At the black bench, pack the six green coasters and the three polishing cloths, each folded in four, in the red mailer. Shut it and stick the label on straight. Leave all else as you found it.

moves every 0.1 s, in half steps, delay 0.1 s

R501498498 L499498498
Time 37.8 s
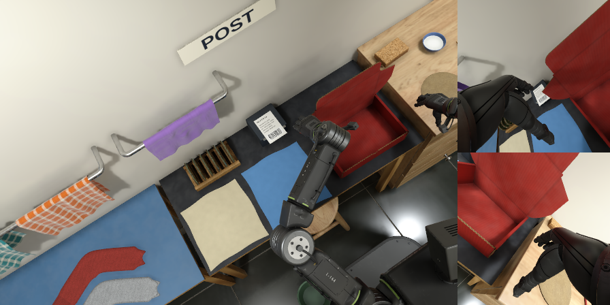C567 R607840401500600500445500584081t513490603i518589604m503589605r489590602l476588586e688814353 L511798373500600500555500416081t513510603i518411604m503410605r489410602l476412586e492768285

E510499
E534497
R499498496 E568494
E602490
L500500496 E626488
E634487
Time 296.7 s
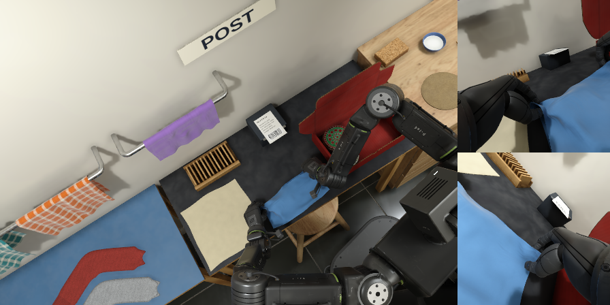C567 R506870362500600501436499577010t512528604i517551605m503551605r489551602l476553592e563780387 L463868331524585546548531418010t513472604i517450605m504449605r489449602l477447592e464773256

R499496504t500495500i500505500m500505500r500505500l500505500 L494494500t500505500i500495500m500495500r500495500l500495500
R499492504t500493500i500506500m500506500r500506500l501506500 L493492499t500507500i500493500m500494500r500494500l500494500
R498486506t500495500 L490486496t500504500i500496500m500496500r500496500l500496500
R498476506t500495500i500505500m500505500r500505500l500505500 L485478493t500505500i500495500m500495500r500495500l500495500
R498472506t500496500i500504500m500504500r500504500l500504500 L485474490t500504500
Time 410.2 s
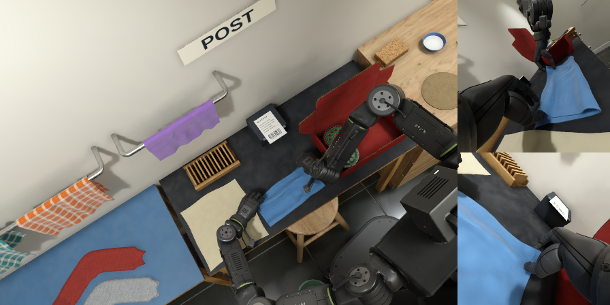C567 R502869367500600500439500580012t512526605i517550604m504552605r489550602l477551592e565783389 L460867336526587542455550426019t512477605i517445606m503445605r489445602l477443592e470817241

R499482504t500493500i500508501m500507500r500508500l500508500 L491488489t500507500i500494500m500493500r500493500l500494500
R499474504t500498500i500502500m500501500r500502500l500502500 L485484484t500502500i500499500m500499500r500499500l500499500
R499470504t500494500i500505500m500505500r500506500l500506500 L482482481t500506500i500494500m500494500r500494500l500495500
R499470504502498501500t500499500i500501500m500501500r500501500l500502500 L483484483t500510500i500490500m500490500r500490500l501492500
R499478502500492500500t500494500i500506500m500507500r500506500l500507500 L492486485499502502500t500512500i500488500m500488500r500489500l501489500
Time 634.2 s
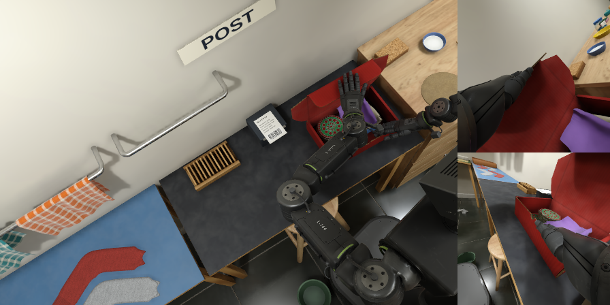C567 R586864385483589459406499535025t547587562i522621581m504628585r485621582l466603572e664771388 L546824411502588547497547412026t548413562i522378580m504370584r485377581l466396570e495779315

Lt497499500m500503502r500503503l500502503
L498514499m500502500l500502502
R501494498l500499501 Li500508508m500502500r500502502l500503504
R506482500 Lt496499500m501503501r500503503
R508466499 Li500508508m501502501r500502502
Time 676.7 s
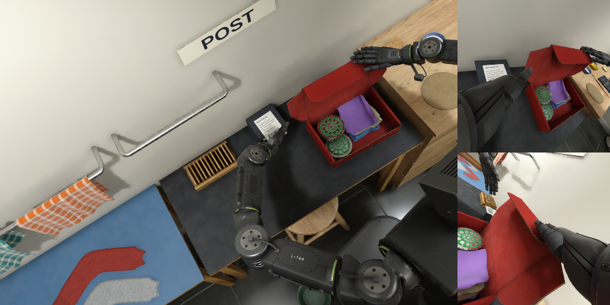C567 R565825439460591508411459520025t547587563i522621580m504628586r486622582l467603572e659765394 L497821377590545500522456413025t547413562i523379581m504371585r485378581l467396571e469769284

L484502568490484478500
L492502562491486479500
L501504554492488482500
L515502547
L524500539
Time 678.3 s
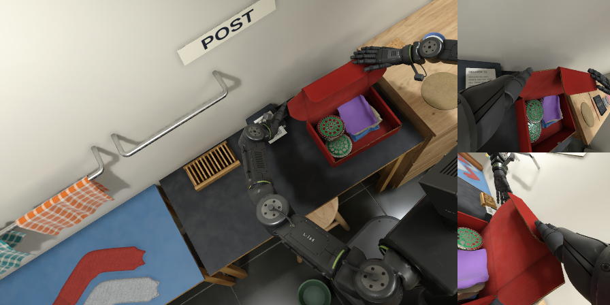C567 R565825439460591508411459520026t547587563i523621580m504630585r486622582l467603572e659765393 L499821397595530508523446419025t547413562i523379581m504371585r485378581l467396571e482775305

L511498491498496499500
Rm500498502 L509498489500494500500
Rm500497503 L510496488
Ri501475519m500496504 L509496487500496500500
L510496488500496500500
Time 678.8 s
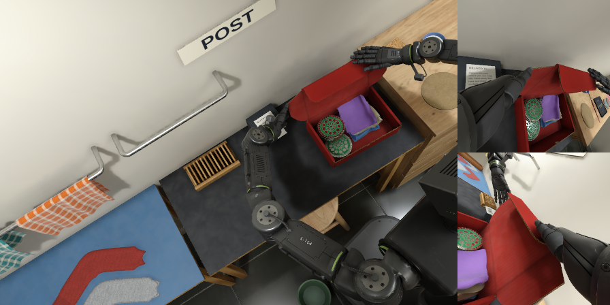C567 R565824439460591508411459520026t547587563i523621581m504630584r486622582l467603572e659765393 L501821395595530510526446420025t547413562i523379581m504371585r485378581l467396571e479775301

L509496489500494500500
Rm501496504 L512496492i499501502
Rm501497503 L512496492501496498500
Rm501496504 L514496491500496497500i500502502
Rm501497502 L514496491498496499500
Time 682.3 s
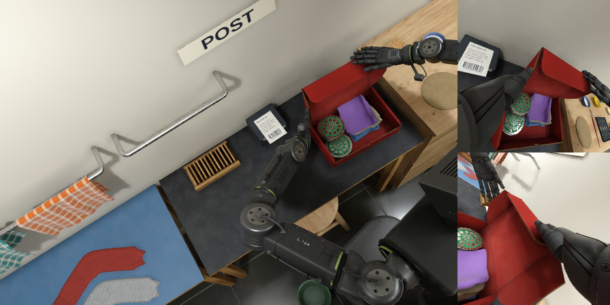C567 R565825439460591508411459520025t547587563i523621581m504629585r486622582l467603572e659765393 L521819391589529535546446429024t547413562i522379581m503373587r485378581l467396571e472760295

L510500501
Li500502502m500499500
L506500500498500499500i500502501r500500499
hold
Lm501500499r500500499
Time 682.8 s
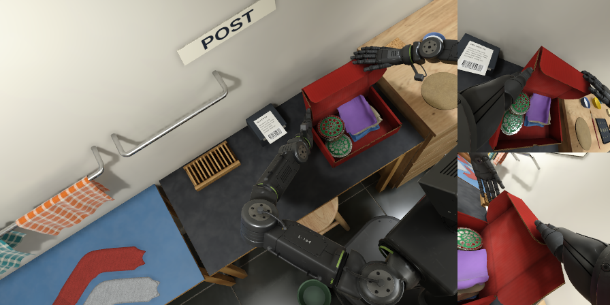C567 R565825439460591508411459520025t547587563i523621581m504629585r486622582l467603572e659765393 L522819391588529537547446430024t547413562i522380581m503372587r485378582l467396571e473758297

Lm500503503
Li501502502m500501501
Li501501502m500499499r500500501
hold
Li500502503m500499498
L500498500500502500500i500503503m500500499
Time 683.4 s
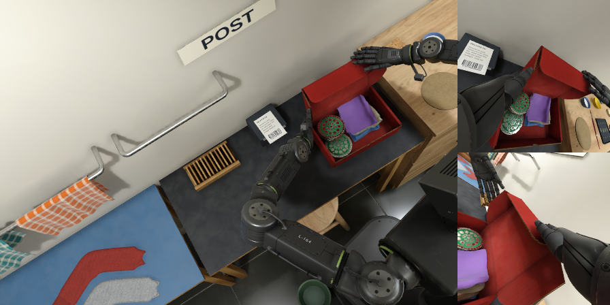C567 R565825439460591508411459520025t547587563i523621581m504629585r486622582l467603572e659765393 L522819391588529537547446430025t547413562i522379581m504371586r485378582l467396571e473757297

L496498499
L490496499500504500500
L484494497500506500500i501503503
L480494496500508500500m500500501
L476494497i502503503
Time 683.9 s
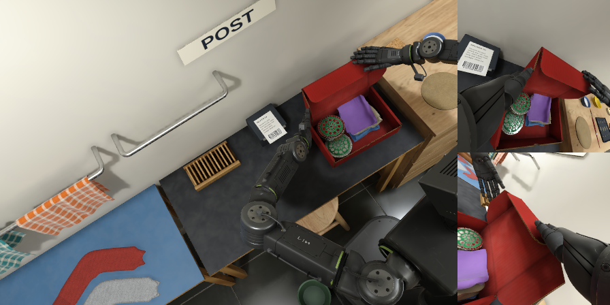C567 R565825439460591508411459520025t547587563i523621581m504629585r486622582l467603572e659765393 L521818391589529535546445430024t547413562i521380582m504371585r485378582l467396571e472759296

Ri501475519 L476496497501504498500i502503503
L474496499
L473496501
Ri501474519 L473498503i501501501
L474498506
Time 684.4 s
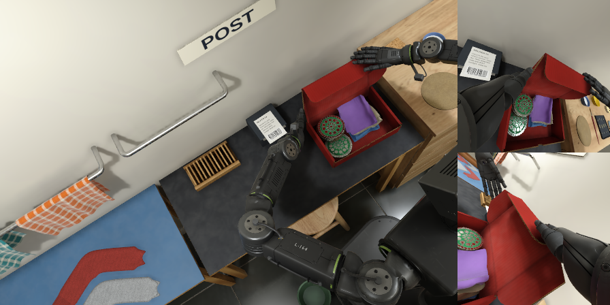C567 R565825439460591508411459520026t547587563i523621581m504629585r486622582l467603572e659765393 L515817390590529532543445428023t547413562i523382584m504371586r485378582l467396571e471764291

L474502506i501500500
L476502506i500499500
L479504506i499497498
Rm499498502 L482502506i499498497
L485502505
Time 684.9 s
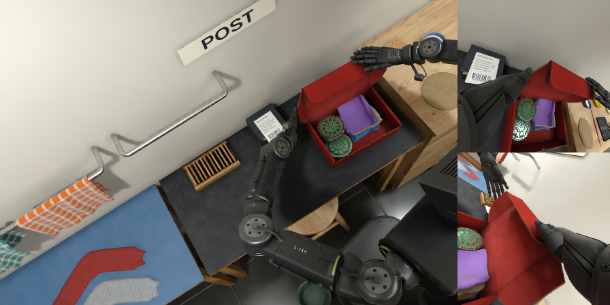C567 R565825439460591508411459520025t547587563i523621581m504629585r486622582l467603572e659765394 L510817392590529532543445428024t547413562i523381583m504371586r485378582l467396571e471768290

Rm500498502 L489502504
Li500501500
Rm500498502
Li500497496
Rm500498503
hold
R505518494i500474519m500498502
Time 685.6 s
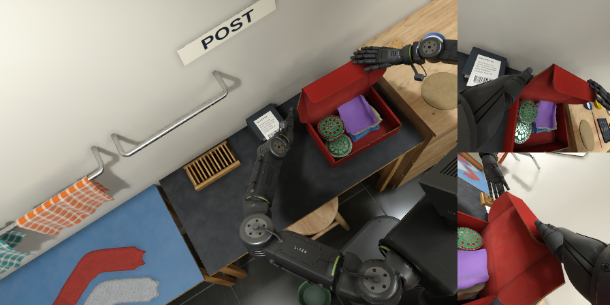C567 R565825439460591508411459520025t547587563i523621581m503629586r486622582l467603572e659765394 L508818392590529533543446428023t547413562i522382585m504371586r485378582l467396571e471769290

R508514488m501498502
R509508484 Li500501500
R509504481 Li500498497
R509502481i501475518
R507502482m500501500
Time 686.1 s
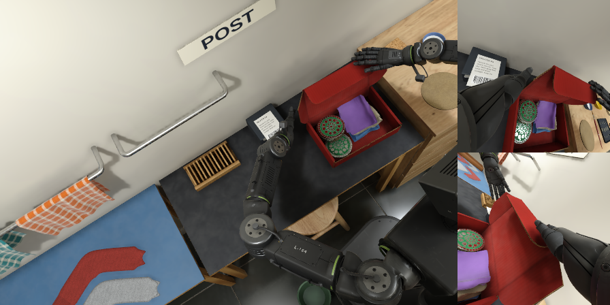C567 R566823437461592508411460520023t547587563i522618584m504627587r486622582l467603572e660763393 L508818393590529533543446428023t547413562i522383586m504371586r485378582l467396571e471769290

R510502482m500501499
R510502482m500501499
R511504481
R511504481
R511504481i501483511
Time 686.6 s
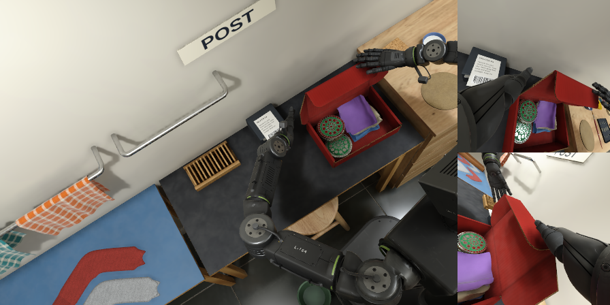C567 R567821434461592508410461520021t547587563i522613588m504629586r486622582l467603572e662760392 L508818393590529533543446428023t547413562i522382585m504371586r485378582l467396571e471769290

R511506481i501484510
R513506479i501486509
R513506479i500488508
R514504481i500489507
R514504481i500491506
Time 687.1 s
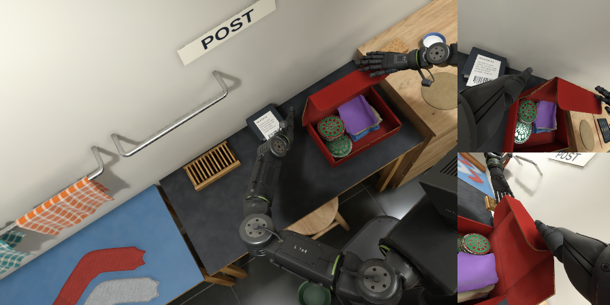C567 R569820431462592508410461520020t547587563i523611590m504629586r486622582l467603572e664757391 L508818393590529532543445428023t547413562i522382585m504371586r485378582l467396571e471769290

R516500482i500493505
R516490488i500494504
R515478492i500496503
R517462496i499498502 L500498497
R521454497i499501500
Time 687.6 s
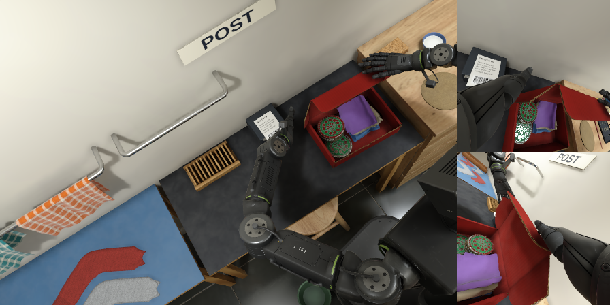C567 R571817428463593507409463519019t547587563i523608592m504629586r486622582l467603572e667754389 L507818393590529533543445428023t547413562i522382585m504371586r485378582l467396571e471769290

R522454496497502497500i499507494
R527464497490506499500i500509492
R533476499480512499500i500508493
R538484502472516499500i500506494
R546488502466520500500
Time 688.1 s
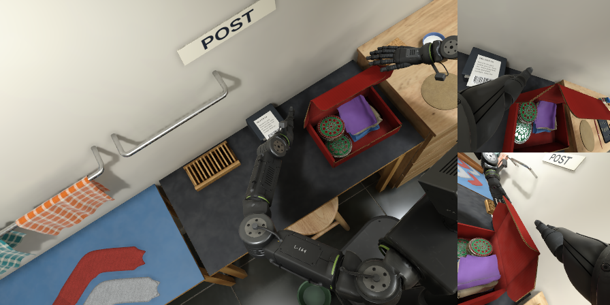C567 R577810428465594502410465526024t547587563i523618584m504629586r486622582l467603572e670748386 L508818393590529533543445428023t547413562i522382585m504371586r485378582l467396571e471769290

R551490502463520500500
R554490502463520500500
R556492503464520498500
R554492502464520498500
R548496502464522498500
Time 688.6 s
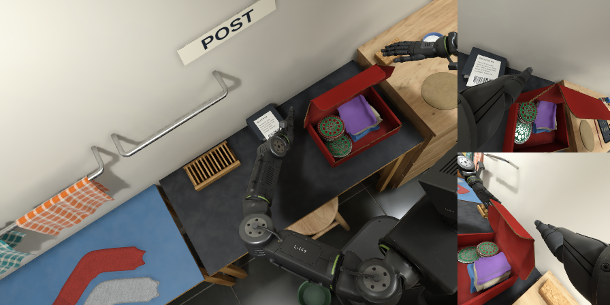C567 R588808429464592483415475547025t547587563i522620582m504629586r486622582l467603572e673742382 L508818393590529532543445428023t547413562i522382585m504371586r485378582l467396571e471769290

R541496501463522500500
R531498501463520500500e504500495
R520498501464520498500e499504502
R510500501464520498500e498510506
R503502500464520498500e495508509
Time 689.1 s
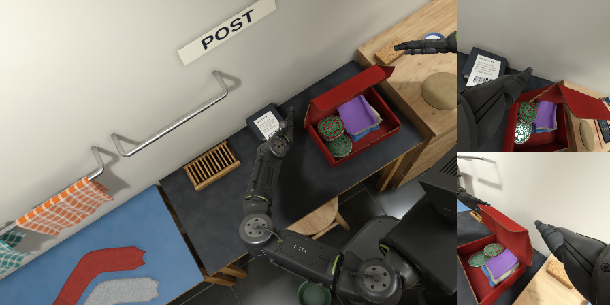C567 R595807429460584464424491565025t547587563i522620582m504629586r486622582l467603572e675740380 L508818393590529533543445428023t547413562i522382585m504371586r485378582l467396571e471769290

R499502502466520500500
R496504502464520498500
R496506502464520498500
R493506502464520498500
R492508501466522500500
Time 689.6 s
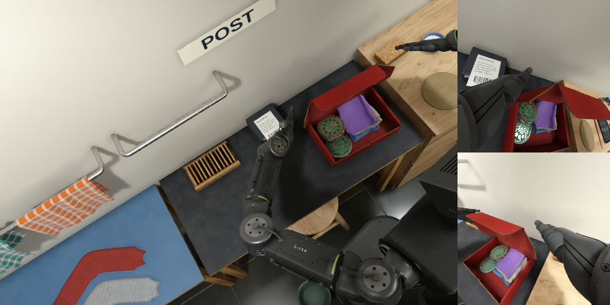C567 R595808429454573449435511575025t547587563i522620582m504629586r486622582l467603572e673742382 L508818393590529532543445428023t547413562i522382585m504371586r485378582l467396571e472769290

R489508501466522500500
R490508499466522500500
R490510499463520500500
R490510499463520500500
R489512498464520498500
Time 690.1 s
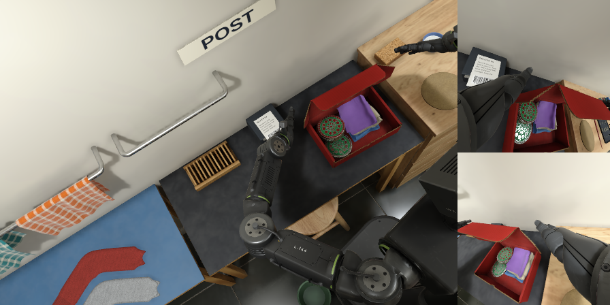C567 R592809430445557440448532579025t547587563i522620582m504629586r486622582l467603572e671745385 L508818393590529533543445428023t547413562i522382585m504371586r485378582l467396571e471769290

R489514498466520500500
R488514495466522500500
R488518492466520500500
R485524490469518499500
R484530488474516499500
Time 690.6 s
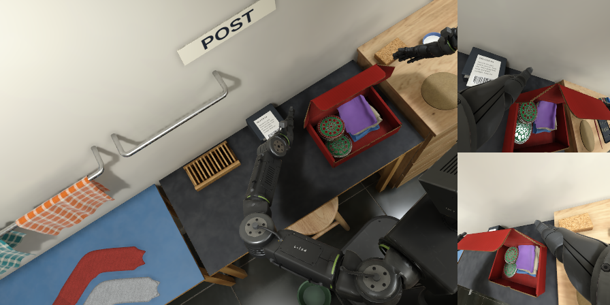C567 R589812429435541436459553574025t547587563i522620582m504629586r486622582l467603572e669749387 L508818393590529533543445428023t547413562i522382585m504371586r485378582l467396571e471769290

R485528490480512499500
R489522491486508498500
hold
R498502493497502500500
R500498494
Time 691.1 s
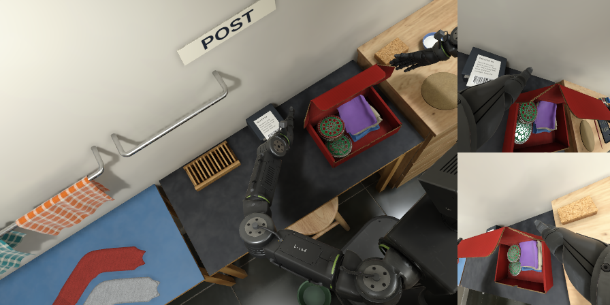C567 R587817428431533436465563570025t547587563i522620582m504629586r486622582l467603572e667753388 L508818393590529532543445428023t547413562i522382585m504371586r485378582l467396571e471769290

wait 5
R501496496
hold
hold
hold
R500496497 L500496494499504502500
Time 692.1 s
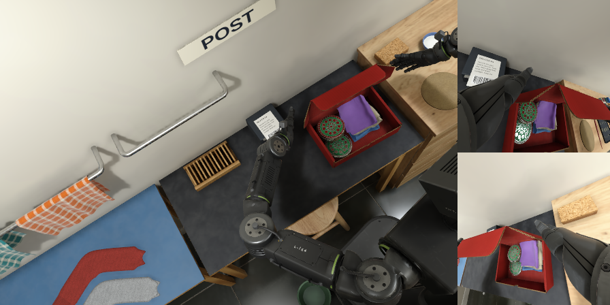C567 R587817428431533436465563570025t547587563i522620582m504629586r486622582l467603572e668752388 L508818393590529532543445428023t547413562i522382585m504371586r485378582l467396571e471769290

R498494496501498498500 L501494493497506500500
R498492493500496497500 L502490489496508502500
R498490493500494497500 L503488487494508500500
R498488493498494499500 L502486486493510502500
R498486493500494497500 L502486486493510502500
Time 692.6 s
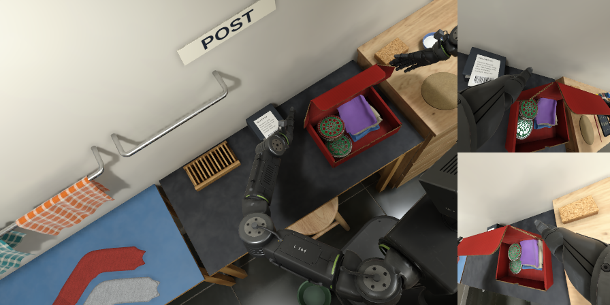C567 R587816427433533434464563569025t547587563i522620582m504629586r486622582l467603572e668752388 L508817391591530528540444428023t547413562i522382585m504371586r485378582l467396571e471768290

R498486493500494497500 L502484486493512502500
R498486493500492497500 L503484484493512502500
R498488493500492497500 L503484484492512501500
R498488493500492497500 L502486486490512502500
R498488493500494497500 L502486486490512502500
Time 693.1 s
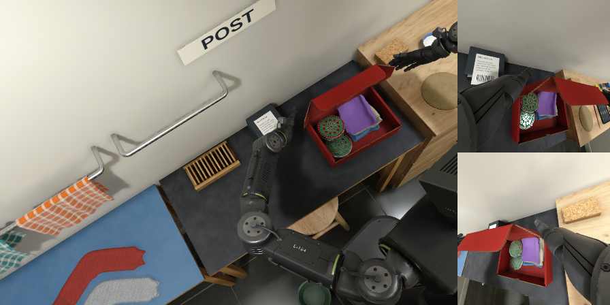C567 R586814426437534431462564566025t547587563i522620582m504629586r486622582l467603572e667752389 L508814388593533518535440428023t547413562i522382585m504371586r485378582l467396571e471765291

R499488492498494499500 L503488484493512502500
R498490490498494499500 L506490484493512502500
R498492490500492497500 L506492484493512502500
R496494489 L507494485493510502500
R498498487 L507496485e499488504
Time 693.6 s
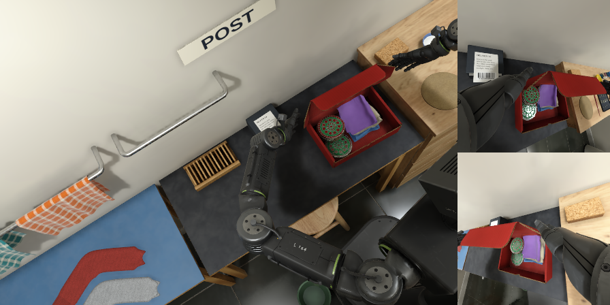C567 R586812425441535427460565564025t547587563i522620582m504629586r486622582l467603572e667752389 L509812385593535508530436429023t547413562i522382585m504371586r485378582l467396571e471762292

R499498483 L512498486497502500500
R500500479 L515498486
R501498477500502500500 L517498486
R501500474 L517500486500498500500
R498498475500502500500 L517500486
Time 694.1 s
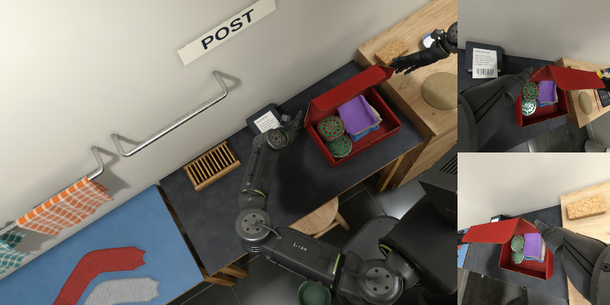C567 R586812422441535427460566564025t547587563i522620582m504629586r486622582l467603572e668751388 L512812383593535506529435430023t547413562i522382585m504371586r485378582l467396571e470760291

R497498476498504499500 L518500489500496500500
R496498478m499500500 L519500490498496499500
R496500478500504497500 L519498490497496500500i501498497
R496500478500504497500 L521498491497496500500i501498496
R496498478500506497500 L521498491497494500500i501498496
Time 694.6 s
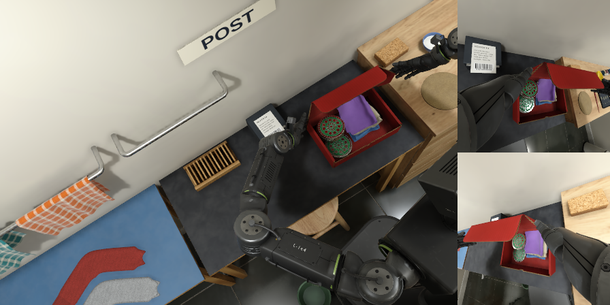C567 R585812417440536429462566565026t547587563i522620581m503630585r486622582l467603572e670748386 L516812381593536508531434432024t547413562i522381584m504371586r485378582l467396571e469758290

R493498478 L519500493i501498496
R491498479498504499500m501499501 L519500493499496502500i502498496
R490498478498504499500 L521500494499496502500i502498496
R489498480498506499500 L522498496497494500500i502498496m500499499
R489498480500506497500 L521498497i501499496
